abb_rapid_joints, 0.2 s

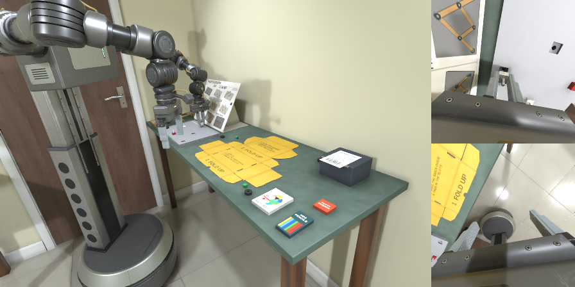R joints 90 26 -107 89 -73 0 153, 552 -212 1000, 0 0 -100, 0 -100 0, 110. L joints 55 58 -85 93 -65 -19 -107, 429 433 849, 0 0 -100, -73 -68 0, 19. Torso joints 875. Base. Camera 890 -866 1261, -26 89 -38, 97 24 -10
T_ROB_R: MoveAbsJ [90.1,25.6,-106.7,89.0,-73.4,0.4,153.5], vmax, fine, tool0;
T_ROB_R: g_MoveTo 110.0;
T_ROB_L: MoveAbsJ [54.9,57.7,-84.6,92.9,-65.4,-19.0,-107.0], vmax, fine, tool0;
T_ROB_L: g_MoveTo 18.9;
Set_torso [874.7];
Set_base [0.0,0.0,0.0];

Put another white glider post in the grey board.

T_ROB_L: MoveAbsJ [54.7,57.1,-84.7,92.1,-65.0,-19.1,-107.3], vmax, fine, tool0;
T_ROB_L: g_MoveTo 0.0;
